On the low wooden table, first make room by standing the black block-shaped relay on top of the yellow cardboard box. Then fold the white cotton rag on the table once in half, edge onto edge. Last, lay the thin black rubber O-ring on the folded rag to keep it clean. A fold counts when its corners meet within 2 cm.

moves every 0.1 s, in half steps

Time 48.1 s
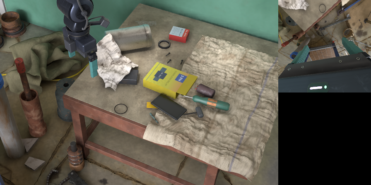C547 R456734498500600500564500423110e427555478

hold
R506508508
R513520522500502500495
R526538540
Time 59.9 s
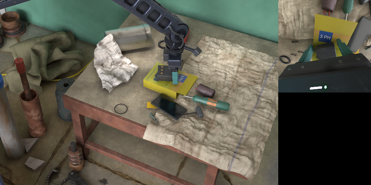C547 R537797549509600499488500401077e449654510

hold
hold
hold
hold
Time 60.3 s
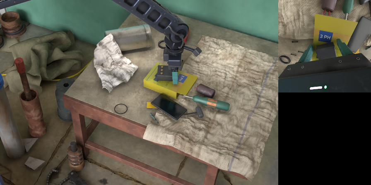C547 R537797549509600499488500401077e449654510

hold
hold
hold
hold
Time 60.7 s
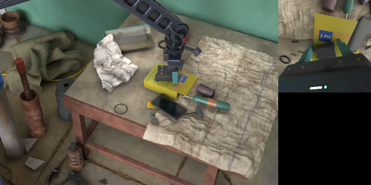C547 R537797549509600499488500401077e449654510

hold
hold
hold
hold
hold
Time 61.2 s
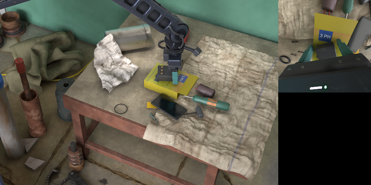C547 R537797549509600499488500401077e449654510

hold
hold
hold
hold
hold
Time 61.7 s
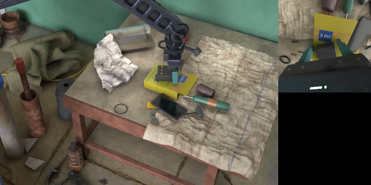C547 R537797549509600499488500401077e449654510

R500474500
R496450501500498500495
R481430501500488500500
R461436500498478501488
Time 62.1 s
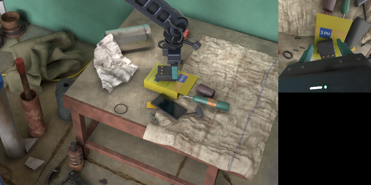C547 R535789549509600499492500400077e448646511

R442454501498468504500
R432478504498460504488
R423498502498456504500
R422504504498456504492
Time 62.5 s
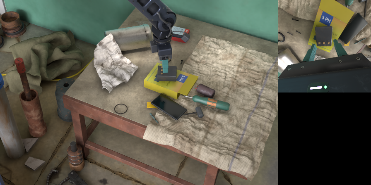C547 R523785550507600500517499401050e447632512

R423508502498456504500
R423508502499456506492
R423508502499456506500
R423506502498456504493
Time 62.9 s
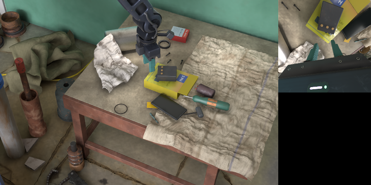C547 R509786550505600501544499410035e446625511

R423510502498456504500
R425512501498456504493
R428520502499458506500
R430528501498462504496
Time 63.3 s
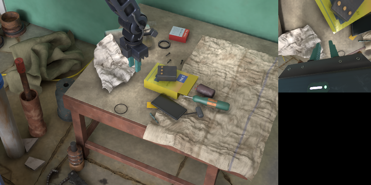C547 R495789551502600501567499426024e445622512

R441542500498468504500
R454552501500474503500
R473558500500484503500
R487550502
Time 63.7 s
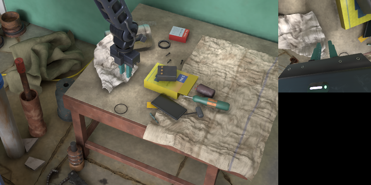C547 R487798551500600500577500437024e445627513

R496532501
hold
hold
hold
R501502502
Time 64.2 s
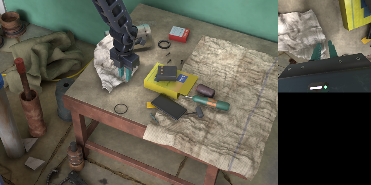C547 R487801551500600500577500437024e445630513

R502506503
R502510503
R502512503
R502512503
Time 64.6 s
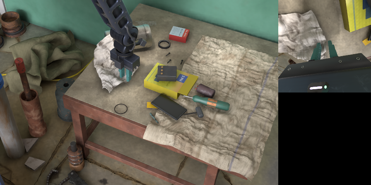C547 R487803551500600500577500437024e445632514

R503512505
R503512505
R502512503
R500514500
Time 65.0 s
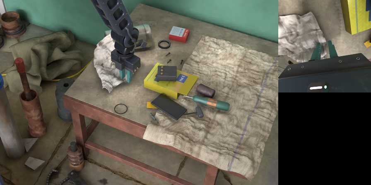C547 R488805552500600500577500437024e445635514

R500514500
R500512500
R500512500
R500512500
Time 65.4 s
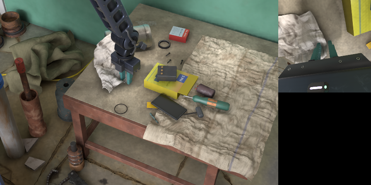C547 R488808552500600500577500437024e445637514

R500512500
R500508500
R500508500
R500500500
